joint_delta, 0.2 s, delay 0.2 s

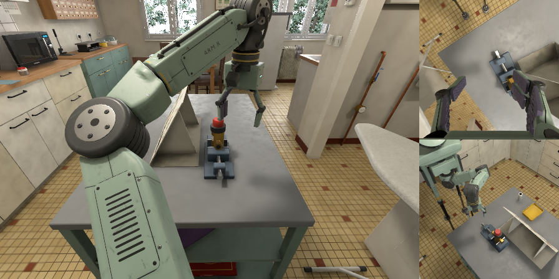R joints -44 116 67 80 -114 -115 -25, 718 -11 250, 0 0 -100, 36 93 0, 90. Torso joints 578. Base. Camera 241 11 488, 83 11 -55, 13 -99 0

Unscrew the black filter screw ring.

R499501499500499499499500 B574500499
